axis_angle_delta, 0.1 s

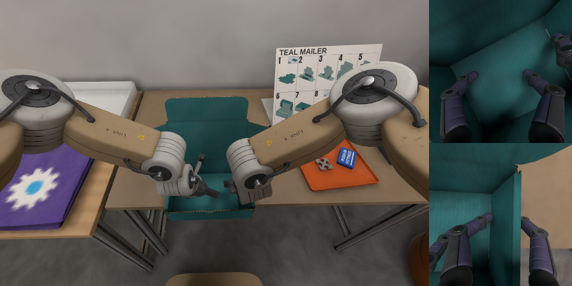R 414 -98 28, 51 -6 -86, 1 -100 8, 29, tips 0 -22 146, 0 23 146. L 401 36 18, 39 -16 -91, -40 -91 -1, 82, tips 0 50 146, 0 -49 146. Base. Head -1 49. Camera 95 -2 600, 65 -1 -76, -2 -100 0

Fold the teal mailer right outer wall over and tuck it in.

right position: 0.6 -0.5 -0.7; rotation: -0.28 -0.81 0.52 0.8; gripper: 0.8; thumb: 0.0 0.7 -0.2; index: 0.0 -1.4 -0.4
left position: -0.1 0.1 -0.8; rotation: 0.08 0.89 -0.45 0.8; gripper: 8.0; thumb: 0.0 -0.1 0.1; index: 0.0 0.1 0.1
base: 0.0 0.0 0.0
